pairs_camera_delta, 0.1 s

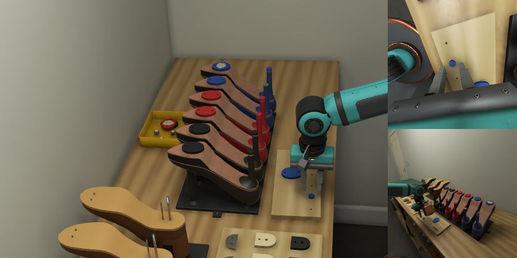R 319 154 1751, 9 83 55, -98 -4 21, 29. Base. Camera 1174, -8 -83 -55

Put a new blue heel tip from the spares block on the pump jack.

position x=+1 y=+7 z=+4 | base forward=+0 left=+0 turn_left=+0.0
